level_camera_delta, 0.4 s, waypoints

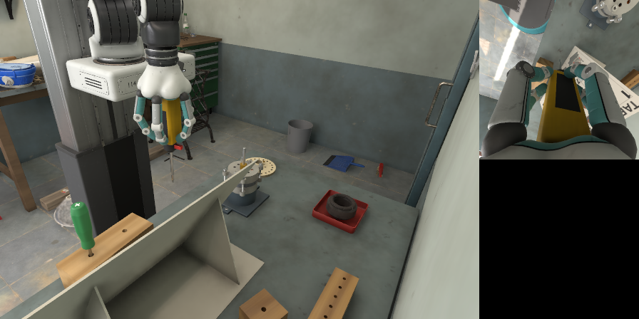R -143 284 601, -1 100 1, 48 1 -88, 39, tips 0 -29 146, 26 -8 146, 17 22 146, -16 21 146, -27 -9 146. Base. Camera 1408, 2 50 87, 100 -4 0

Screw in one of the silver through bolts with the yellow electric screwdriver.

R589489585499500499486t500531481i463512472m475465469r526468470l537517472 B500500500
